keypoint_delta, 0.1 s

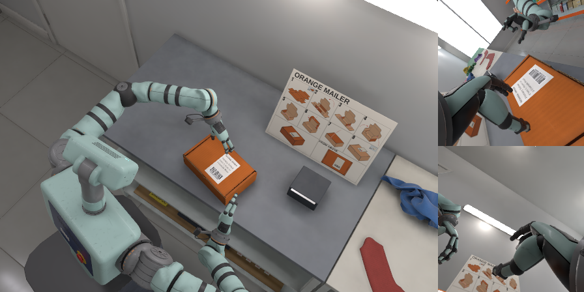R 65 1321 523, 36 5 93, 21 -98 -3, 40, tips 13 3 104, 13 75 105, 6 36 62. L 22 1351 755, 0 100 0, -69 0 72, 67, tips 12 0 105, 18 -79 105, 3 -81 105. Base. Camera 2300, 1 87 48, 100 -1 0

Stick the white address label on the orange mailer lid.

R499500500500504500501495500t500500500i500500500m500500500 L460472517494499502501500495t500501500i500500500m501501500 B500500500
